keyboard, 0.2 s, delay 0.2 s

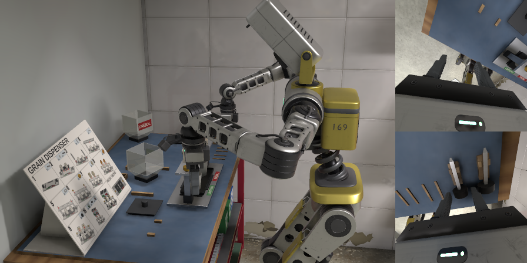R 108 809 2078, -1 100 -5, 21 5 98, 46. L -28 651 1317, -1 100 0, -9 0 100, 66. Base. Camera 1628, -1 35 94, 100 3 0

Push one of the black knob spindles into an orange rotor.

R> f1
